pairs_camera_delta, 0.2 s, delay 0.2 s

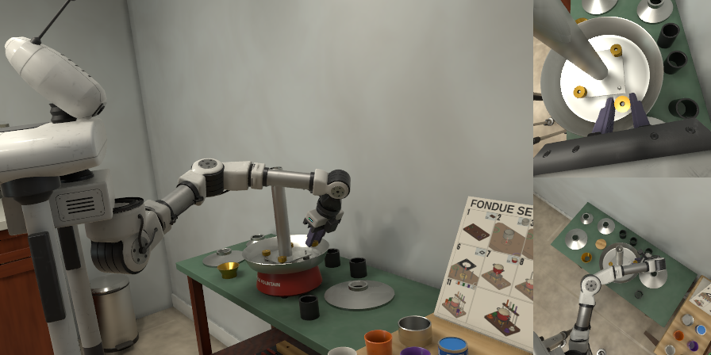R 141 190 1604, -25 77 59, 78 -20 60, 26. Base. Camera 652, -11 -98 -19

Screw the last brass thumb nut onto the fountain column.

position x=-6 y=+10 z=+7 rotation rx=-0.7 ry=-5.1 rz=-1.0 grip=-14 | base forward=+0 left=+0 turn_left=+0.0
